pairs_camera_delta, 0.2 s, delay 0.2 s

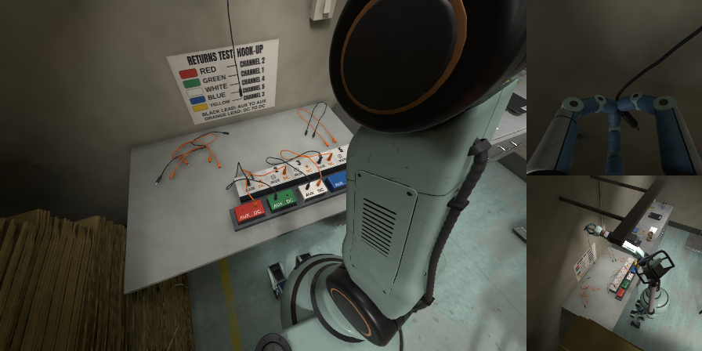R -126 -614 209, -35 -84 42, -89 44 13, 0, tips 0 -3 133, 10 7 133, -7 5 132. Base. Camera 1503, 0 -53 -85

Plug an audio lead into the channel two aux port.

position x=+0 y=-1 z=+1 thumb thumb_x=+0 thumb_y=+11 thumb_z=-9 index index_x=-14 index_y=-9 index_z=-12 middle middle_x=+13 middle_y=-8 middle_z=-11
